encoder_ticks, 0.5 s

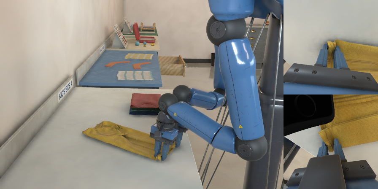R joints -58 -13 123 -5 -109 -17, 239 6 15, 8 -2 -100, 96 -28 9, 21. L joints -25 -25 132 -1 -102 -82, 276 128 15, 9 -3 -100, 95 -28 10, 20. Torso joints 657. Base. Camera 89 1144 605, 24 -92 -31, -97 -26 2
1387,1905,3451,1991,805,1851,21,1763,1762,3555,2038,888,1119,20,657,0,0,2048

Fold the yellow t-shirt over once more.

1397,1904,3447,1995,811,1843,8,1773,1772,3545,2044,883,1111,8,657,0,0,2048
